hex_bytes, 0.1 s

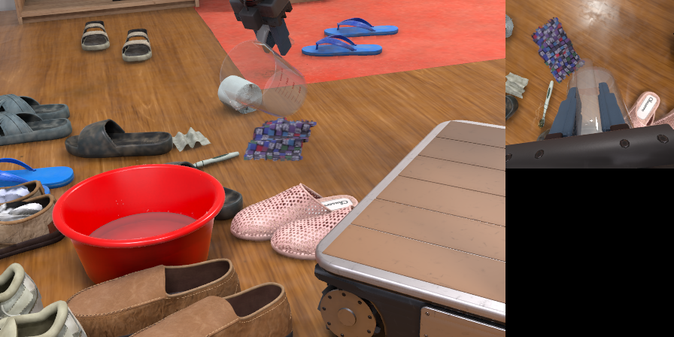R 26 362 1324, 27 88 40, 81 1 -58, 26. Camera 657, -2 42 91, 100 5 0

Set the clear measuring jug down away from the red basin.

89285687A7BB759899FF0
